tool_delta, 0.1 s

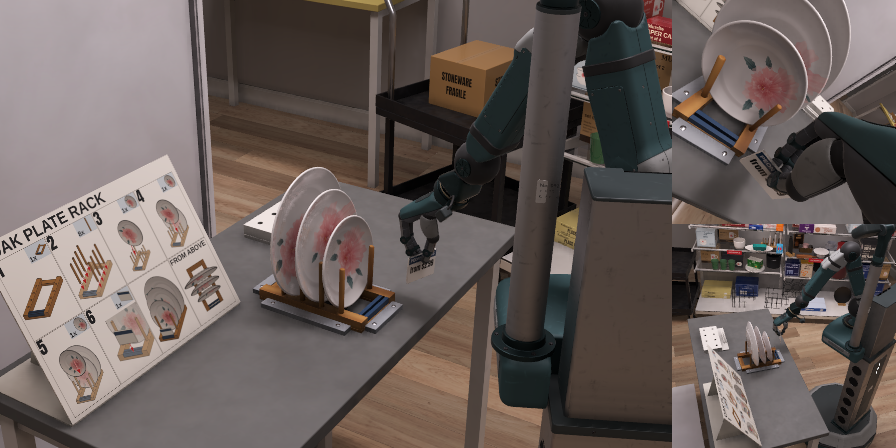R 154 841 1540, 7 100 2, -74 4 67, 0, tips 15 38 124, 23 53 125, 7 52 126. Base. Camera 939, 0 45 89, 100 0 0

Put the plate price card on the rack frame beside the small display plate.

R546503499499502490499t500507498i499497499m499496498 B500500500
